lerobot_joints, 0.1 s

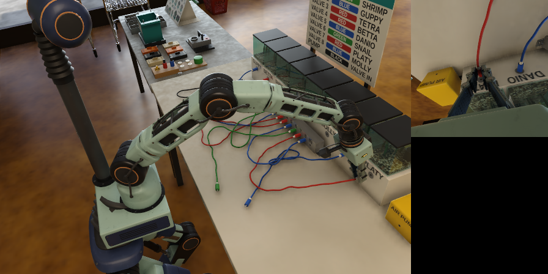R joints 26 46 11 68 -1 48 -20, 702 -206 104, 34 1 -94, -3 100 0, 13. Torso joints 272. Base. Camera 75 -794 929, 18 75 -63, 94 -32 -10
{"j1.pos": 26.0, "j2.pos": 45.7, "j3.pos": 11.1, "j4.pos": 68.3, "j5.pos": -1.5, "j6.pos": 47.9, "j7.pos": -20.4, "grip.pos": 10, "t1.pos": 272.2, "forward.pos": 0.0, "left.pos": 0.0, "turn_left.pos": 0.0}

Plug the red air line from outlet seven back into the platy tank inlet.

{"j1.pos": 26.5, "j2.pos": 46.5, "j3.pos": 11.5, "j4.pos": 67.2, "j5.pos": -1.2, "j6.pos": 48.1, "j7.pos": -21.3, "grip.pos": 0, "t1.pos": 272.2, "forward.pos": 0.1, "left.pos": 0.0, "turn_left.pos": 0.0}
